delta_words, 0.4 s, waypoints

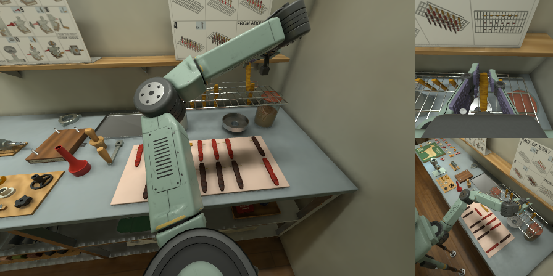R 173 153 635, -11 51 85, 99 0 12, 19. Base. Head -6 43. Camera 476, 0 68 73, 100 0 0

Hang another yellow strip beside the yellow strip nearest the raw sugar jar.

R left 7 down 32 away 57 tipaway 13 tipleft 1 close 8 B500500500
